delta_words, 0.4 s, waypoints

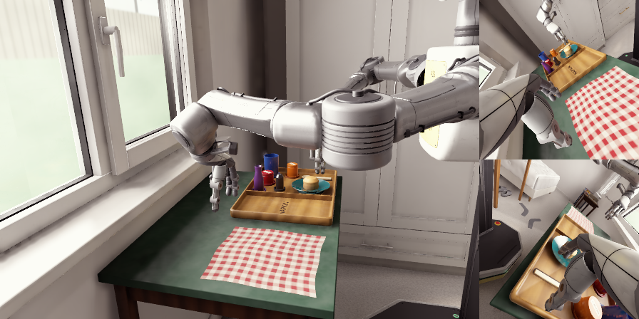R 293 424 1284, 0 100 0, -30 0 -95, 99, tips 9 -6 134, 25 109 136, 7 109 135, -11 44 71. L -54 345 818, 0 100 0, -32 0 -95, 83, tips 11 -2 134, 26 -100 136, 7 -101 135, -11 -43 71. Base. Camera 1242, -1 29 96, 100 5 0

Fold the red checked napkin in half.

R left 20 up 40 near 60 ccw 1 close 11t501505500i500494500m500496500r500500500 L down 70 tipaway 0 close 1t500500500i500500500m500500500r500500499 B500500500
